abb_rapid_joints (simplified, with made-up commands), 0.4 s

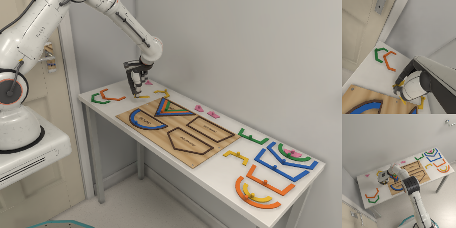R joints 3 39 96 38 55 -130, 658 105 69, 3 0 -100, 29 96 1, 0, tips 21 53 176, 23 80 178, 9 62 95, -14 58 84, -30 58 76. Torso joints 551. Base. Camera -182 -835 690, 66 56 -51, 66 -75 3
MoveAbsJ [3.1,39.1,95.8,38.3,55.4,-129.6], v10, fine, tool0;
g_MoveTo 0.0;
Set_thumb [21.3,53.2,176.4];
Set_index [23.3,80.4,178.1];
Set_middle [9.3,62.0,94.6];
Set_ring [-13.6,58.0,83.8];
Set_little [-30.3,57.8,75.7];
Set_torso [550.5];
Set_base [0.0,0.0,0.0];

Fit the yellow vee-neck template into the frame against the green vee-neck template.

MoveAbsJ [10.8,44.9,85.2,31.9,63.4,-134.8], v300, fine, tool0;
Set_thumb [23.3,63.2,173.4];
Set_index [24.6,70.7,175.1];
Set_middle [9.3,62.6,90.6];
Set_ring [-14.4,59.7,80.2];
Set_little [-30.3,58.8,72.8];
